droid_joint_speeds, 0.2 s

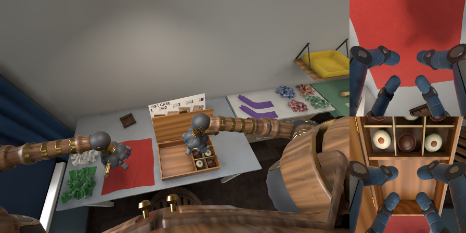R joints 68 60 -122 135 47 -92 -59, 394 -185 215, 0 0 -100, -70 71 0, 50, tips 0 -35 179, 35 0 179, 0 34 179, -35 0 179. L joints 65 77 -130 133 51 -72 24, 400 248 190, 0 0 -100, -57 82 0, 46, tips 0 34 178, 31 0 177, 0 -32 177, -32 0 177. Torso joints 576. Base. Camera 106 -14 1008, 55 -11 -83, -19 -98 0

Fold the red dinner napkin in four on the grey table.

[-0.31, -0.21, -0.01, -0.02, -0.14, -0.15, 0.29, 0.75, 0.000, 0.000, 0.000, 0.000, 0.000, 0.000, 0.000, 0.000, 0.000, 0.000, 0.000, 0.000, 0.05, 0.16, -0.20, 0.02, -0.08, 0.23, -0.51, 0.77, 0.000, 0.009, 0.005, 0.014, 0.000, 0.008, 0.000, -0.016, 0.008, -0.013, 0.000, 0.008, 0.000, 0.000, 0.000, 0.00]
